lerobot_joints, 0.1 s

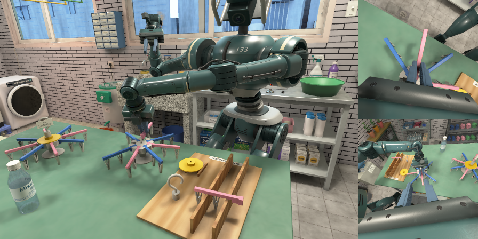R joints 22 70 39 131 -64 96 7, 310 -289 391, 56 56 -61, 71 -71 0, 30. L joints 88 -13 -99 41 -61 82 -90, 472 -142 103, -32 -26 -91, -63 78 0, 9. Torso joints 318. Base. Camera 896 559 462, -61 -70 -37, -74 67 -4
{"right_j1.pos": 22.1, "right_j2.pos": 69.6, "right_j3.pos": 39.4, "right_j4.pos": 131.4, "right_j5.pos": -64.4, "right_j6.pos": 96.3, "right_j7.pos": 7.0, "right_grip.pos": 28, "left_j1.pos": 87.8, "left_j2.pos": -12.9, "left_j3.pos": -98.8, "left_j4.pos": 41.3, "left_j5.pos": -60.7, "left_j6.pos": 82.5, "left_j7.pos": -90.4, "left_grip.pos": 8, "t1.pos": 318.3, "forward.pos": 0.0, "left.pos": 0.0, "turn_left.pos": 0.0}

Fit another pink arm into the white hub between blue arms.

{"right_j1.pos": 22.1, "right_j2.pos": 69.6, "right_j3.pos": 39.4, "right_j4.pos": 131.4, "right_j5.pos": -64.4, "right_j6.pos": 96.3, "right_j7.pos": 7.0, "right_grip.pos": 28, "left_j1.pos": 87.4, "left_j2.pos": -12.9, "left_j3.pos": -99.0, "left_j4.pos": 41.8, "left_j5.pos": -60.9, "left_j6.pos": 81.9, "left_j7.pos": -90.0, "left_grip.pos": 0, "t1.pos": 318.3, "forward.pos": 0.0, "left.pos": 0.1, "turn_left.pos": 0.0}
